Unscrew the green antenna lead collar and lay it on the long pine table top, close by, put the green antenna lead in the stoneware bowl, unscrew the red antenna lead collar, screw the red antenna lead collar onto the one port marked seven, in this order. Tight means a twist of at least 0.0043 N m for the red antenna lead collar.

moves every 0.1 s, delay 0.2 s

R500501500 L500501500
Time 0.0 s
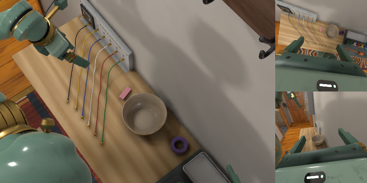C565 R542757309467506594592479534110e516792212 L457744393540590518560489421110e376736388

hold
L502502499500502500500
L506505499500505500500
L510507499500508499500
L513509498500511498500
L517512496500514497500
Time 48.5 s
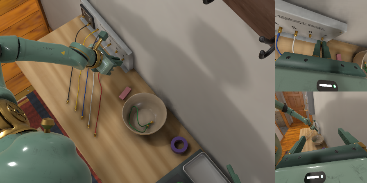C565 R542757309467506594592479534110e516791212 L483829431556576533559491420007e395747395

L502501502507500505500
L501501503513500509500
L499501502515500511500
L499500502515500511500
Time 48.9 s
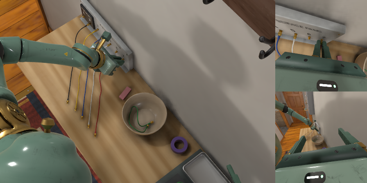C565 R542757309467506594592479534110e516791212 L484829431550577540559504420007e396750394

L499500502516500511500
L498500501515501510500
L498500501509501506500
L497500500
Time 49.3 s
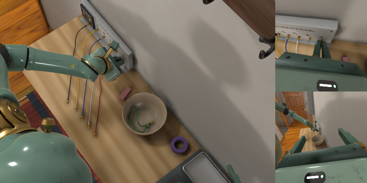C565 R542757309467506594592479534110e516791212 L484829431539574555557528423007e398754393

L497500499501500501500
hold
hold
L498501500500500500510
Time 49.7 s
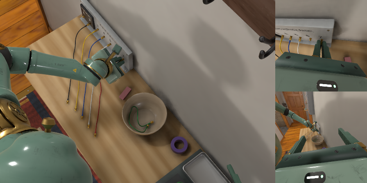C565 R542757309467506594592479534110e516791212 L484829431537572559555534424007e399756392

L499501500500500500506
L498500501
L498500503
L497504504
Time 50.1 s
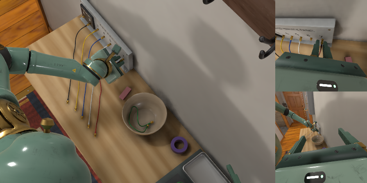C565 R541757309467506594592479534110e516791212 L483828432537572559555534424013e399756392

L497508505
L500510501
L504506496e502508496
L506497492
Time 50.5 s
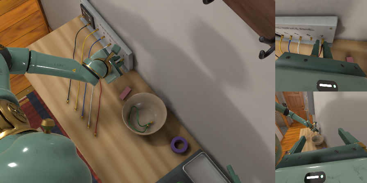C565 R542757309467506594592479534110e516791212 L483831432537572559555534424013e400757392

L504490493
L500490499
L496495505
L494505508
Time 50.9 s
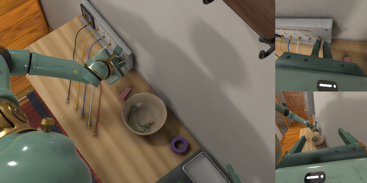C565 R542757309467506594592479534110e516791212 L484828431536572559555535424013e399758391

L496513506
L499512501
L503506495
L505497492
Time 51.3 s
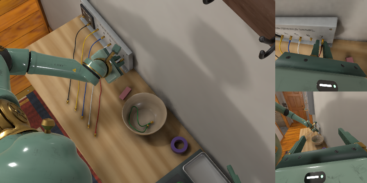C565 R542757309467506594592479534110e516791212 L483831432537572559555534424013e399758391

L504490494
L500490499
L496495505
L494505508
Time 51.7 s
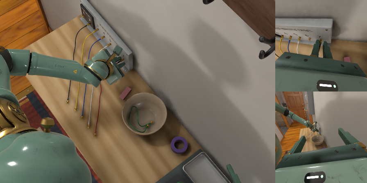C565 R542757309467506594592479534110e516791212 L484828431536572559555535424013e399758391

L496513506
L499512501
L503506495
L505497492
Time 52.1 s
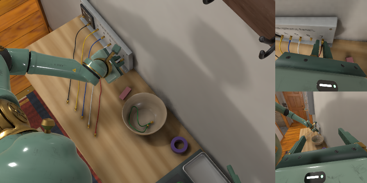C565 R542757309467506594592479534110e516791212 L483831432537572559555534424013e399757391

L504490494
L500490499
L496495505
L494504508
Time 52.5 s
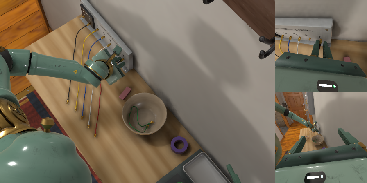C565 R542757309467506594592479534110e516791212 L484828431536572559555534424013e399757392

L496513506
L499512501
L503509496
L506498493
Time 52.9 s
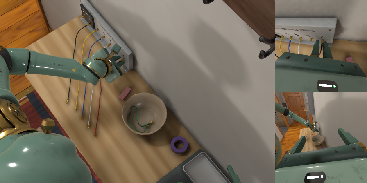C565 R542757308467506594592479534110e516791212 L483830432537572559555534424013e399757391

L504489494
L500489499
L496493504499500499500
L496500506494500495500
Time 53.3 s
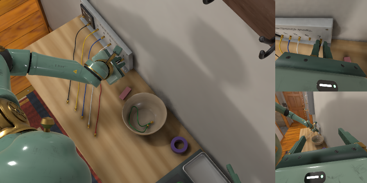C565 R542757309467506594592479534110e516791212 L484828431536572559555534424013e399757392

L498506503488500491500
L499506500485500490500
L501503497486500490500
L502502497491500493500
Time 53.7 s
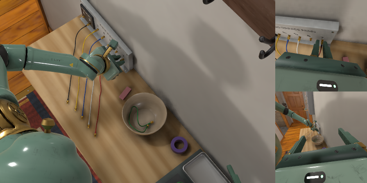C565 R542757309467506594592479534110e516791212 L484829432544576548558517420013e397753393

hold
hold
L499501500500500500487
hold
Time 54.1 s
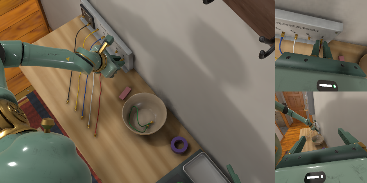C565 R542757309467506594592479534110e516791212 L484829431549576542559507419013e396751393

L500501500
hold
L500501500501500501500
L500501500506500505500
L499501500512500509500
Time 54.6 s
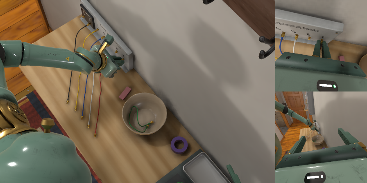C565 R542757309467506594592479534110e516791212 L484829431549576543559507419007e396751394

L499501501515500511500
L500501501514500510500
L500501501509500507500
hold
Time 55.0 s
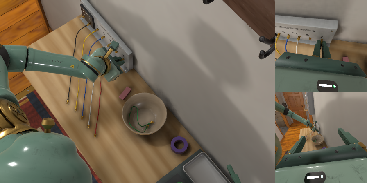C565 R542757308467506594592479534110e516791212 L484829431538573557557531424007e399756392

hold
hold
L500501500500500500511
hold
hold
